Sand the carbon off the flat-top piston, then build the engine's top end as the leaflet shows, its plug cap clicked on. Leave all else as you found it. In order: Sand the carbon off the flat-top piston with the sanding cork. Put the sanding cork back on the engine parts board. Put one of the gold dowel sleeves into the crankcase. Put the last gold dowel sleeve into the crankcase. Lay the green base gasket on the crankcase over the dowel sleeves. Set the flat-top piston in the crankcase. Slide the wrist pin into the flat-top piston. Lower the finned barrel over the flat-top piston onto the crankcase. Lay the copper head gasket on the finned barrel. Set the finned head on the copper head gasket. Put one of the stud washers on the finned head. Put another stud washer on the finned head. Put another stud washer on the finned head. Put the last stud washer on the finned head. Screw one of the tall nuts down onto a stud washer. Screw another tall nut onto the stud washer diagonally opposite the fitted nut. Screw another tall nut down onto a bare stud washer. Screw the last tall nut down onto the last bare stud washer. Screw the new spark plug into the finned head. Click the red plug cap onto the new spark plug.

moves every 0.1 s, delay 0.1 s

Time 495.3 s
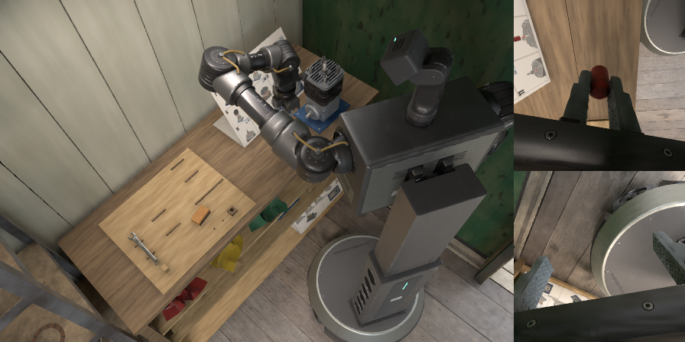C557 R657948462500600500502500400110e676820480 L506809514500600500548500412019e462713485

L537471542
L536470542e549476519
L536470542e554473516
L536469543
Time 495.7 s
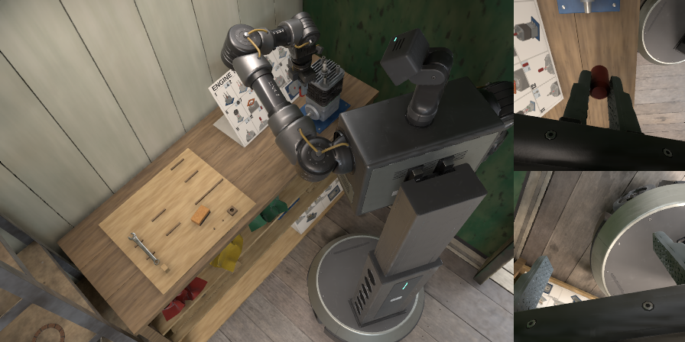C557 R657948462500600500502500400110e676820480 L521796533500600500547500412019e482704494

L536470542
L535472540
L530476536
L524483528
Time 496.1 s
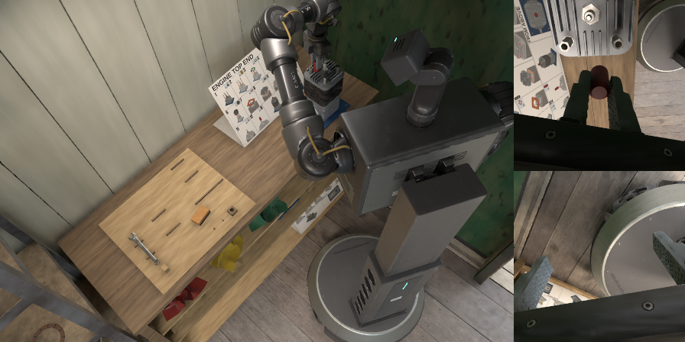C557 R657948462500600500502500400110e676820480 L535785550500600500547500412019e504700499

L517491520
L510497512
hold
hold
